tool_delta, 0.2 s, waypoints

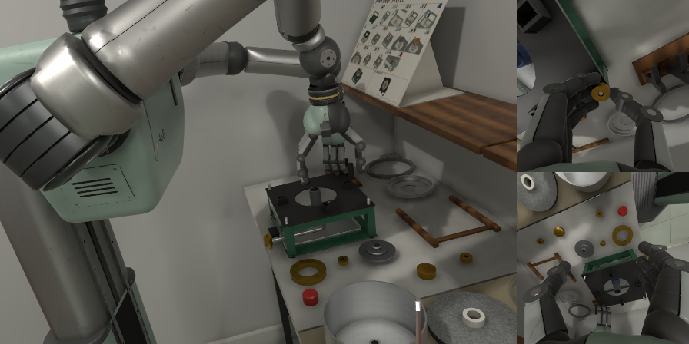R 96 355 802, 0 100 0, -100 0 8, 99, tips 0 -59 145, 23 58 147, 0 58 147, -23 58 147. L 165 525 1196, 1 100 0, 41 -1 91, 22, tips 0 18 144, 23 -12 144, 0 -22 147, -23 -12 145. Base. Camera 1448, -7 38 92, 99 17 0

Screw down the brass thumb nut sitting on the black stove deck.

R500500500500500500501t500500500i500500500m500500500r500500500 L500500500500501556485t500491496i500499500m500511497r500499500 B500499500
